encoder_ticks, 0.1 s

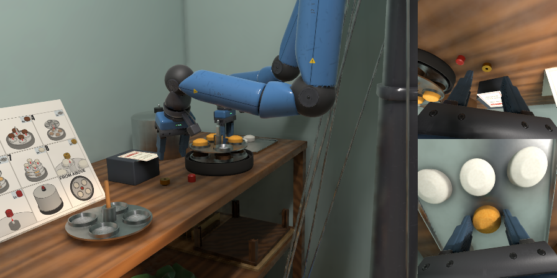R joints 34 18 65 0 -84 -18, 463 -470 22, 0 0 -100, 26 97 0, 57. L joints -7 -3 106 16 -84 -42, 472 106 114, 27 -32 -91, 76 65 0, 52. Torso joints 786. Base. Camera 55 1144 398, 28 -94 -22, -96 -28 -4
2430,2255,2793,2047,1096,1839,57,1972,2008,3252,2235,1094,1572,52,786,0,0,2048

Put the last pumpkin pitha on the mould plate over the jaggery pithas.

2430,2255,2793,2047,1095,1839,41,1972,2008,3252,2235,1094,1572,52,786,0,0,2048
